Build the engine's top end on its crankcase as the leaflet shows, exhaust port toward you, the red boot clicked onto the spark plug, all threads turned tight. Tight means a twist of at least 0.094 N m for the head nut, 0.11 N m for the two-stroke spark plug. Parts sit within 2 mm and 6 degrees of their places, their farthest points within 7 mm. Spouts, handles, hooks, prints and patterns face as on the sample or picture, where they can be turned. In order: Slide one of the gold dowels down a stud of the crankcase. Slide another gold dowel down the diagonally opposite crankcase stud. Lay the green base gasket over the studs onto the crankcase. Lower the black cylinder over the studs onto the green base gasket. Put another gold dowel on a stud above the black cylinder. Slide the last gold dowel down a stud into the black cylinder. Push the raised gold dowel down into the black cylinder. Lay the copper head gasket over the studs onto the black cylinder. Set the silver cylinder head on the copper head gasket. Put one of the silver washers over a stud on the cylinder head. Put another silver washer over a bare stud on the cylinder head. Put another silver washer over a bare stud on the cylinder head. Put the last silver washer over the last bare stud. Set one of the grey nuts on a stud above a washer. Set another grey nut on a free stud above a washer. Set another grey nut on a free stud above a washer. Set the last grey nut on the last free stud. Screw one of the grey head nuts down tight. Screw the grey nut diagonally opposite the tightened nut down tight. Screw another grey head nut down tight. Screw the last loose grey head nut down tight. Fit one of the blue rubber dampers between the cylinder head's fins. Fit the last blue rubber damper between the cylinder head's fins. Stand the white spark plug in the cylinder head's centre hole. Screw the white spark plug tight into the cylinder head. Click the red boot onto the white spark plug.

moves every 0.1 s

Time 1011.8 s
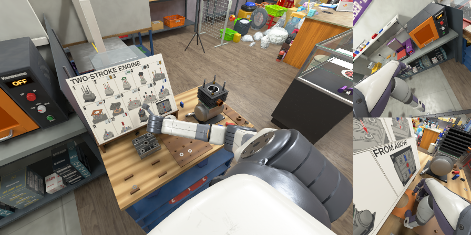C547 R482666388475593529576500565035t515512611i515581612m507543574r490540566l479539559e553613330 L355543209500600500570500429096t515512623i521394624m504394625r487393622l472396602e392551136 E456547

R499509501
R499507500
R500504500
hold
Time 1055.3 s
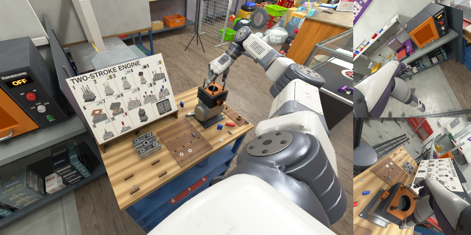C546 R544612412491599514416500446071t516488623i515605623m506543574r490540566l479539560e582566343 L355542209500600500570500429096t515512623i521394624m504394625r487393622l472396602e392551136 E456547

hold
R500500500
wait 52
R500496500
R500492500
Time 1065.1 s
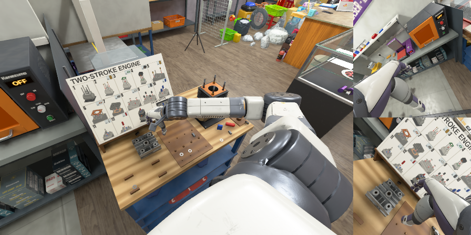C547 R473642364496600507428492569080t515499624i524594625m506594625r490540566l479539560e576588338 L355542209500600500570500429096t515512623i521394624m504394625r487393622l472396602e392551136 E456547

R467523478500519502500
R474522485500515502500
R481522495500509501500
R487523504500505500500
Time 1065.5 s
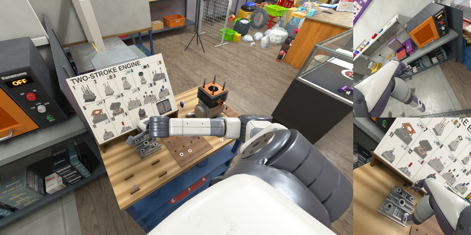C546 R462650358494600508445490583080t515499624i524594625m506594625r490540566l479539560e563605334 L355543209500600500570500429096t515512623i521394624m504394625r487393622l472396602e392551136 E456547

R491520509
R495515508
R498508504
R499503501
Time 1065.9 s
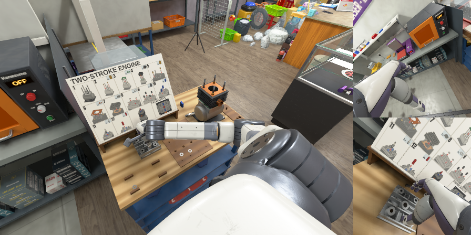C547 R460656361495600508446490584080t515499624i524594625m506594625r490540566l479539560e559608332 L355542209500600500570500429096t515512623i521394624m504394625r487393622l472396602e392551136 E456547

hold
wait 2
Rt500508501i500494500m500495500
hold
Ri500495500m500495500
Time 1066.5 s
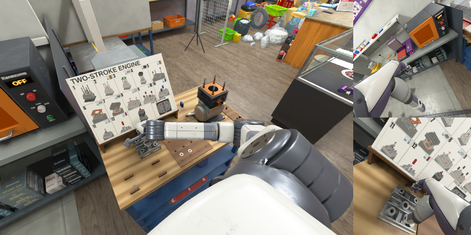C546 R460657361495600508446490583070t515505625i524589625m506590625r490540566l479539560e559608332 L355542209500600500570500429096t515512623i521394624m504394625r487393622l472396602e392551136 E456547

Rt500501500i500499500m500499500
Rt500506500i500496500m500497500r500500499l500500499
Rt500499500i500499500m500499500r500501500l501500500
Rt501507499i500495500m500495499r500500499l500500499
Rt500498500i500501500m500499500r500500501l501500500
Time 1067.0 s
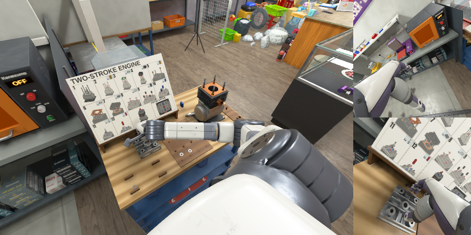C546 R460656361495600508446490583059t515511624i524585625m506585625r490540565l479539559e559608332 L355542209500600500570500429096t515512623i521394624m504394625r487393622l472396602e392551136 E456547

R500501500501500501500i500501500
R500501499503500502500l500500501
R501501499506500504500
R501501498508500505500
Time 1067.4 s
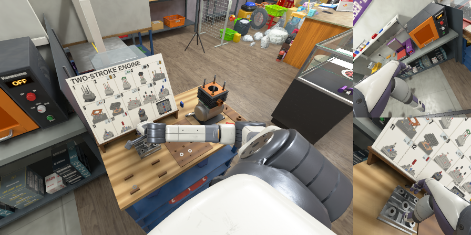C547 R460657361491599513446484583064t515507625i524586625m506586625r490540566l479539560e560608331 L355542209500600500570500429096t515512623i521394624m504394625r487393622l472396602e392551136 E456547

R501503497509500506500
R501507498506500504500
R500510499503500502500
R500510501
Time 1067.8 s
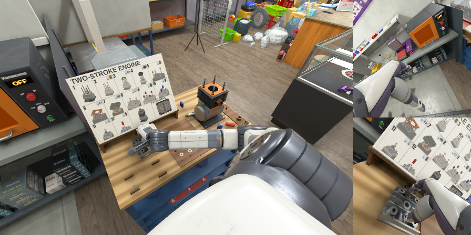C546 R460659361487597520447476581064t515507625i524586625m506586625r490540566l479539560e563611328 L355542209500600500570500429096t515512623i521394624m504394625r487393622l472396602e392551136 E456547

R500509500e500500500
hold
hold
hold
R501500498t500490499i500509500m500509500
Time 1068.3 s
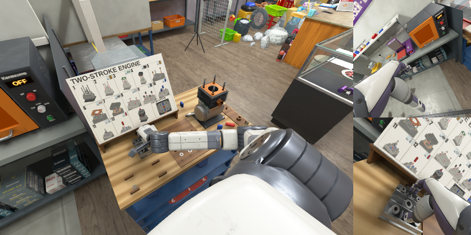C546 R460661361487597520447476581064t515507625i524586625m506586625r490540566l479539560e562611328 L355542209500600500570500429096t515512623i521394624m504394625r487393622l472396602e392551136 E456547

R502500496t500489499
R504500494t501489499
R505500492t501490499
R506500491t500490499
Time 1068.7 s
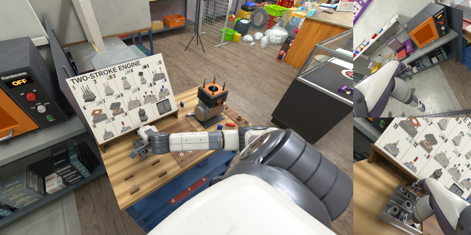C547 R461661359487597520447476581080t515500625i524595625m506595625r490540566l479539560e564611328 L355543209500600500570500429096t515512623i521394624m504394625r487393622l472396602e392551136 E456547

R506500490t500491499
R505500492
R504500493
R502500495
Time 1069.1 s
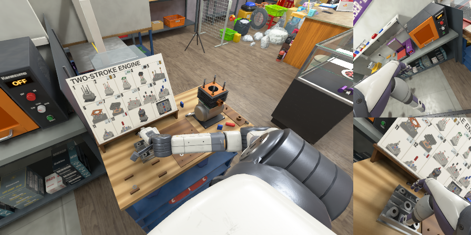C547 R463661356487597520447476581084t515496625i524595625m506595625r490540566l479539560e566610327 L355543209500600500570500429096t515512623i521394624m504394625r487393622l472396602e392551136 E456547

Rt500496499
Rt500497499
Rt500498499
Rt500499499
Rt500500499
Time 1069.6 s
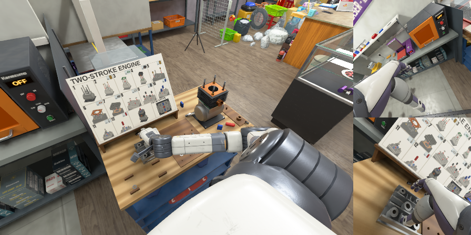C547 R463661356487597520447476581084t515496624i524595625m506595625r490540566l479539560e566610327 L355542209500600500570500429096t515512623i521394624m504394625r487393622l472396602e392551136 E456547

hold
R500500500499500500500
R500501501498500499500t500499500
R499502503495500497500t500499500
R498504504491500494500t500500501
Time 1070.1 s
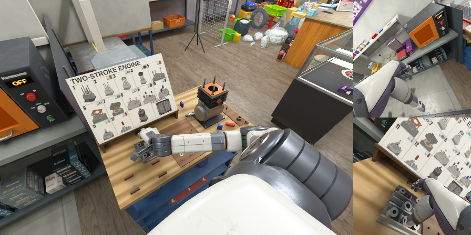C546 R463661356489598517447479582084t515496624i524595625m506595625r490540566l479539560e565610328 L355542209500600500570500429096t515512623i521394624m504394625r487393622l472396602e392551136 E456547

R498505504489500493500t500501500
R498504503489500493500t500502500
R499504502491500494500t500502500
R499503502493500496500
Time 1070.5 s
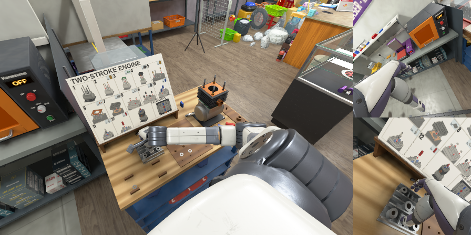C547 R462663356497600505446494584083t515497624i524595625m506595625r490540566l479539560e561609331 L355543209500600500570500429096t515512623i521394624m504394625r487393622l472396602e392551136 E456547

hold
R500500500498500499500
hold
hold
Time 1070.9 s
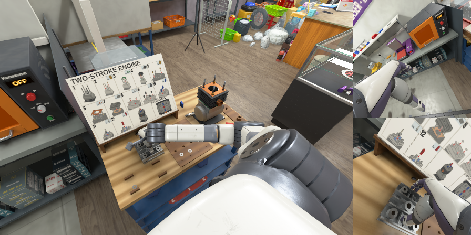C546 R462663357500600500446500584082t515498624i524595625m506595625r490540566l479539560e560609331 L355542209500600500570500429096t515512623i521394624m504394625r487393622l472396602e392551136 E456547

hold
Rt500514500i500488500m500488500
hold
Rt500513500i500488500m500488500
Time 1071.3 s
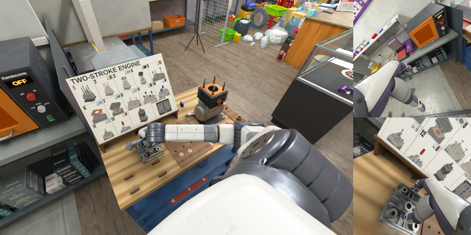C547 R462663357500600500446500584068t515505624i524588625m506588626r490540566l479539560e560609331 L355542209500600500570500429096t515512623i521394624m504394625r487393622l472396602e392551136 E456547

R500500500t500508500i499497500m500497499r500500499l500500499
Rt501527498i499489500m500489498r500500497l501500498
R500500500t503544492i498481499m500481496l501500497
Rt504548489i498477498m500478495r500500497
Rt504548487i498475497m500476494r500500497l501500497
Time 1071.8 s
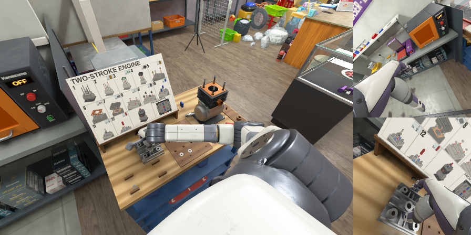C546 R462663357500600500446500584066t515507625i523588625m506588625r490540563l479539557e559609332 L355542209500600500570500429096t515512623i521394624m504394625r487393622l472396602e392551136 E456547

Rr500500497
Rr500500497l500500498
Rr500500497l500500498
R500499500
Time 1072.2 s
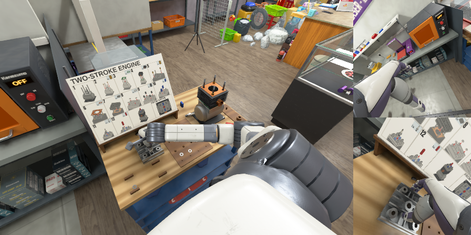C546 R462663357500600500446500584065t515507624i524588625m507588625r490540560l479539554e560609332 L355542209500600500570500429096t515512623i521394624m504394625r487393622l472396602e392551136 E456547

R501495499t503547488r500501497l500501498
R502489498
R504479498
R508471501r499501499l500501499
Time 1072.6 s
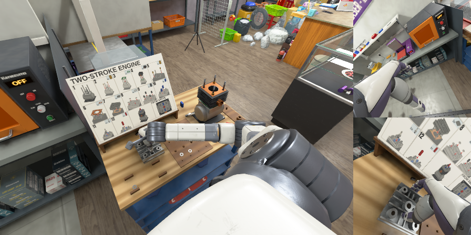C547 R463660356500600500446500584065t515507625i524588625m507588625r490541557l479540552e561608332 L355542209500600500570500429096t515512623i521394624m504394625r487393622l472396602e392551136 E456547

R518463510
R527461519e526468514
R534458526501500499500r500502499l500501499e531460514
R537458528e533455512
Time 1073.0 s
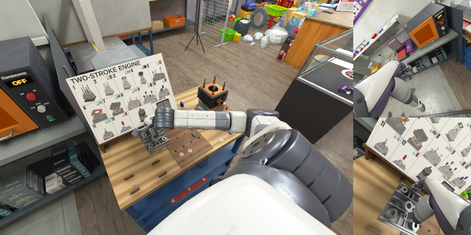C547 R472646362500600500446500584065t515507625i524588625m507588625r490542556l478541551e569597336 L355542209500600500570500429096t515512623i521394624m504394625r487393622l472396602e392551136 E456547

R538457528
R538456529
R537457528500500499500
R537457528
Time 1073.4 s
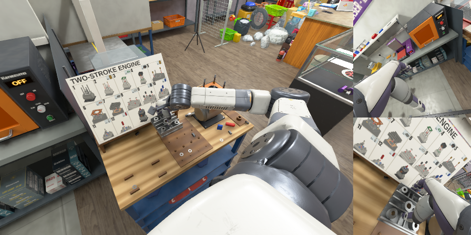C547 R486631373500600501446499584065t515507625i524588625m507588625r490543556l478542551e582578338 L355542209500600500570500429096t515512623i521394624m504394625r487393622l472396602e392551136 E456547

R538457529
R538456530
R538456529500500499500
R538456528
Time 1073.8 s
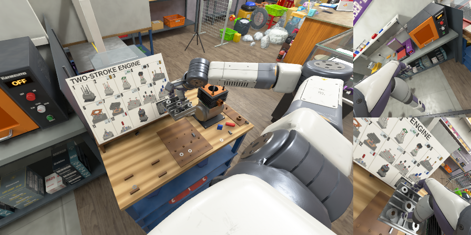C547 R501615384501600501445500584065t515507625i524588625m507588625r490543556l478542551e592556336 L355542209500600500570500429096t515512623i521394624m504394625r487393622l472396602e392551136 E456547

R538458528
R539458530
R540462531
R543466532
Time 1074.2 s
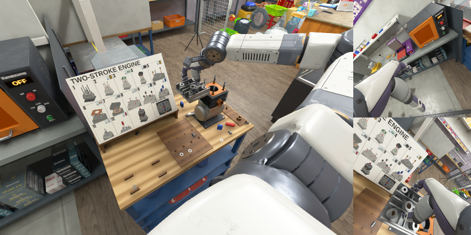C547 R513602394502600501445500584065t515507625i524588625m507588625r490543556l478542551e596537330 L355542209500600500570500429096t515512623i521394624m504394625r487393622l472396602e392551136 E456547

R546475533
R547482534
R544490532500500501500
R539495528
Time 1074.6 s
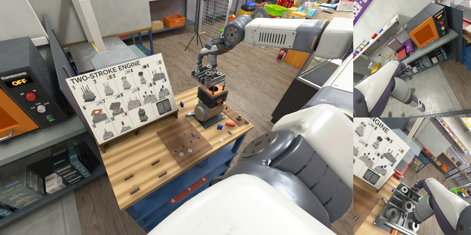C547 R533593409501600501446500584065t515507625i524588625m507588625r490543556l478542551e598532326 L355542209500600500570500429096t515512623i521394624m504394625r487393622l472396602e392551136 E456547

R530502520499500501500
R521507513
R510509507
R503508502
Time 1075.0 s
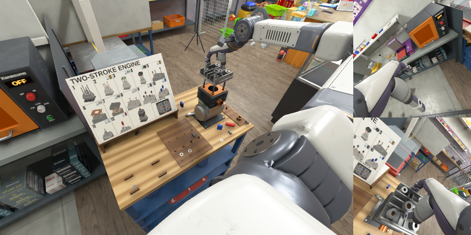C547 R542595415500600500446500584065t515507624i524588625m507588625r490543556l478542551e598535326 L355542209500600500570500429096t515512623i521394624m504394625r487393622l472396602e392551136 E456547

R500505499
hold
R500498499
hold
